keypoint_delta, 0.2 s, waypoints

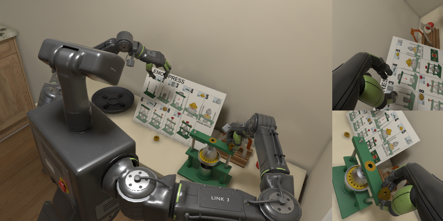R 300 739 744, 0 100 0, -14 0 99, 23, tips 15 27 125, 24 66 126, 6 64 126, -10 40 66, -22 40 59. L 13 643 1061, 22 95 22, -97 23 -2, 34, tips 14 -22 124, 24 -71 125, 6 -71 125, -10 -40 66, -21 -39 60. Base. Camera 977, 4 62 78, 100 -7 0

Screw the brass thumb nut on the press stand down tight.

R500500500497501517502501484t503526490i498486496m500489494r500500498l500500498 L500500500495501500504499501t500501500i500499500m500500500r500500500l500500500 B500500500
